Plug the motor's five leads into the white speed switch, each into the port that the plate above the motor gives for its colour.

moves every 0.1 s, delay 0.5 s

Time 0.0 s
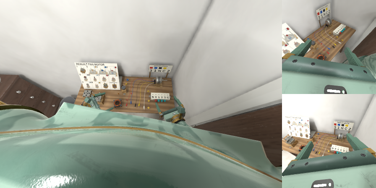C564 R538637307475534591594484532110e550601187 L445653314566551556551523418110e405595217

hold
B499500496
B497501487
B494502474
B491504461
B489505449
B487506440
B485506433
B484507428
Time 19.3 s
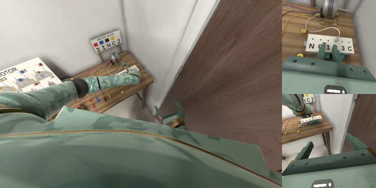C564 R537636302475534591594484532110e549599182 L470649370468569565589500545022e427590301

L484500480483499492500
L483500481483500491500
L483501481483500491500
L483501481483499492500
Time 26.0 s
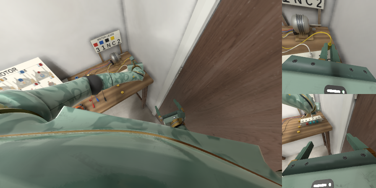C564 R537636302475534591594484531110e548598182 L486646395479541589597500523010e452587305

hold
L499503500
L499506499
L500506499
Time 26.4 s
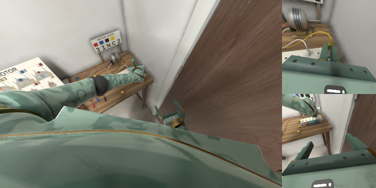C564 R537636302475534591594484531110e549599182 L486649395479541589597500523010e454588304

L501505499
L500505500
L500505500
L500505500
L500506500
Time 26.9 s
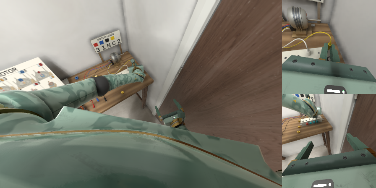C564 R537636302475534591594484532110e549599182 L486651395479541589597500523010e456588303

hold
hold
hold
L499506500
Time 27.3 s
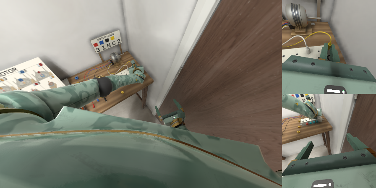C564 R537636302475534591594484531110e549599182 L486653395479541589597500523010e460588303

L499509500
hold
L499505499
hold
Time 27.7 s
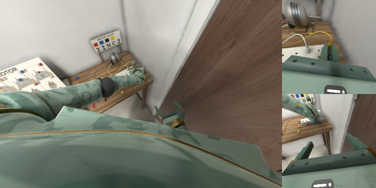C564 R537636302475534591594484531110e549599182 L486654395479541589597500523010e462588302

hold
hold
L499506500498503499500
L499507499498507499500
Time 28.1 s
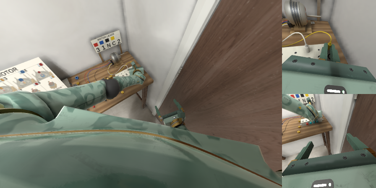C564 R537636302475534591594484531110e548599183 L486655396479540589597500523010e467587301

L499509499498508499500
L499512499498507500500
L499513499
L499514499
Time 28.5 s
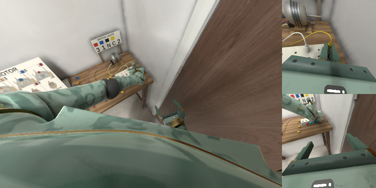C564 R537636302475534591594484531110e548599183 L486655396480540590598500522010e465587301

hold
L499513499495501499500
L499510499
L499505499
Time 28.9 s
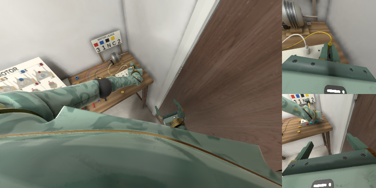C564 R537636303475534591594484531110e549599184 L486656397489537592599500512011e458589303

L499502499
L499501499
L499500499
hold
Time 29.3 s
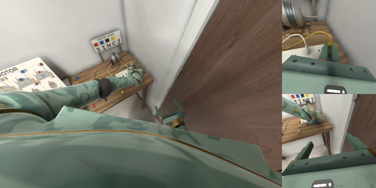C564 R537636302475534591594484532110e549599183 L486656396489538592599500512011e456589303

hold
L500501499500500500511
hold
hold
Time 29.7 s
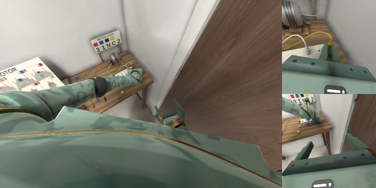C564 R537636302475534591594484532110e548598182 L486655395490541591599499511011e453589303

L499500499499499500500
L499497493498499500500
L498492484497499499500
L492488475491498497500e454500503
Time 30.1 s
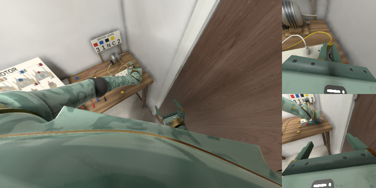C564 R537636302475534591594484531110e549598182 L486656395490541591599499511022e453589303

L486486469486497496500e448496502
L482488468483497495500e452495498
L480491470482497494500
L479493472482497495500
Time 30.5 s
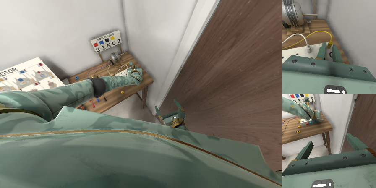C564 R537636302475534591594484532110e548599182 L485654392489543590599499512022e446590303

L479494473482497495500
L478496474482496495500
L477497474482496494500
L477497475482496494500
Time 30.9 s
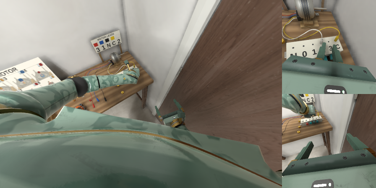C564 R537637302475534591594484532110e549599182 L478649378490564576598495517022e426588303

L477498476482497495500
L477499477482497495500
L477500477482496494500
L477500477482496494500
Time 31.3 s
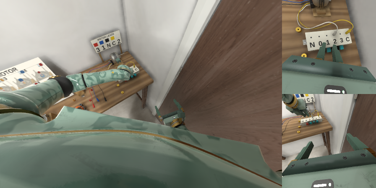C564 R537637302475534591594484532110e549599182 L469647367492582557597493523022e412584300

L476501476481496495500
L476501476481496495500
L476502477482496494500
L475503476482496494500
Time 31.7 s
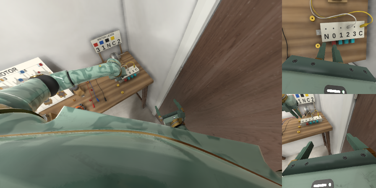C564 R537637302475534591594484532110e549599182 L459647357498594534595492530022e402579298

L474504476482497495500
L474505475482497495500
L474507475482496495500
L475511474482496495500
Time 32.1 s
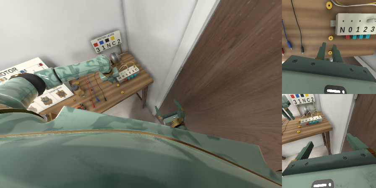C564 R537637302475534591594484532110e549599182 L449647346505600508593493537022e394574296

L476514474483497495500
L483517477487498496500
L490518483492499498500
L496512491
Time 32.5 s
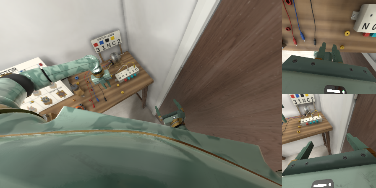C564 R537637302475534591594484532110e549599182 L438649335513597482590496543022e389571292

L499504497499500500500
L500500500
hold
hold
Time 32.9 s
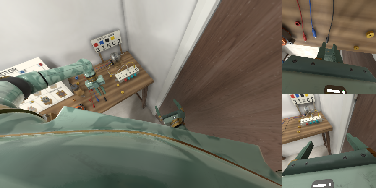C564 R537637302475534591594484532110e549599182 L430657326520591464589499546022e388573290

hold
L503510495500499500500
L506519491
L505519491
L504514494
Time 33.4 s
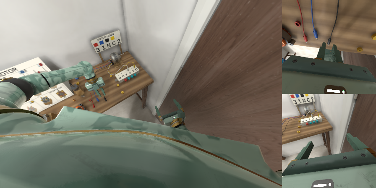C564 R537637302475534591594484531110e549599182 L430658325520591463589500546022e389573290

L502509496
L502505498
hold
hold
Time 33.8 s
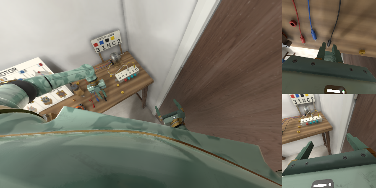C564 R537637302475534591594484532110e549599182 L432664323520591463588500547022e390577289

L499500500500500500478
hold
hold
hold
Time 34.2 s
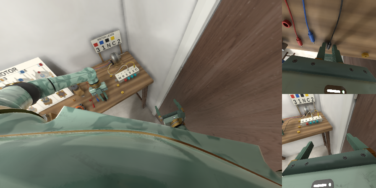C564 R537637302475534591594484532110e549599182 L433667322520591463588500547022e392578289

hold
hold
L499493502
L498486505502499501500
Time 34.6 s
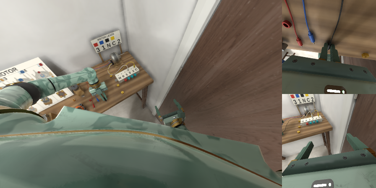C564 R537637302475534591594484532110e549599182 L432667322520591463588500547010e391578289

L498482507505499504500
L498480509508498507500
L499478512511498509500
L499477514513498510500
L501478516514497510500
L502479517514497511500
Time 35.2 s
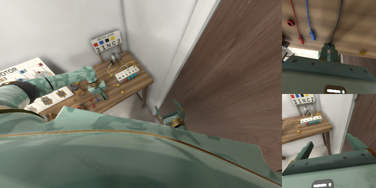C564 R537637302475534591594484532110e549599182 L432662323518593467588500548010e389575288

L504481517514497511500
L505482517514497511500
L506484517514497511500
L506485518514497511500
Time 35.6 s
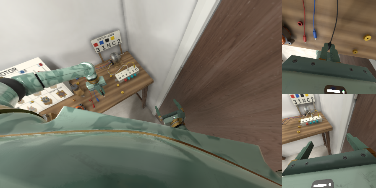C564 R537637302475534591594484531110e549599182 L431652330505599485585504552010e385569288

L507487519514497511500
L508487520514497511500
L508488519514497511500
L509489519514497511500
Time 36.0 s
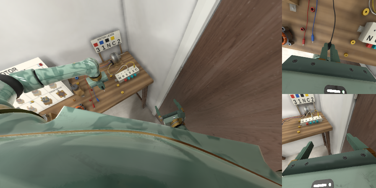C564 R537637302475534591594484532110e549599182 L433644337488599506582506557010e386568291

L510491520514497511500
L510493521514497511500
L510494521515497511500
L511495521515498511500
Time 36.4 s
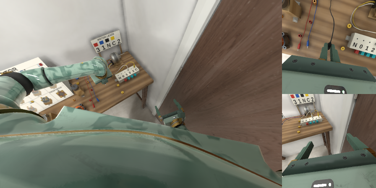C564 R537637302475534591594484531110e549599182 L436639345472593525578507562010e392571295

L513497522514498511500
L514500522514497511500
L514504522514497511500
L514508521514497511500e538510509
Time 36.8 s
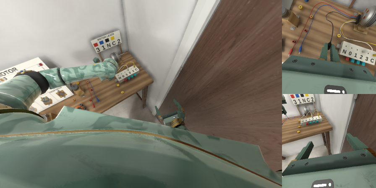C564 R537637302475534591594484531110e549599182 L441635354456579542574506567010e401577300

L514515520514498511500
L513520517513498510500
L510524512508499506500
L507525507
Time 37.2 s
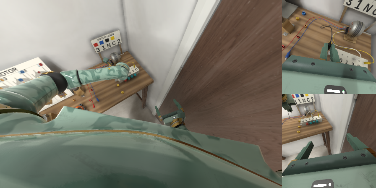C564 R537637302475534591594484531110e549599182 L446636364442560554570503571010e416583304

L503522503
L501516500
L501508499
hold
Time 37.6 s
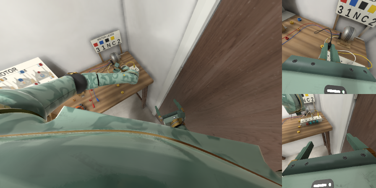C564 R537636302475534591594484531110e548598182 L452643372432541561567500574010e434587306

hold
L499500500
hold
L500502499
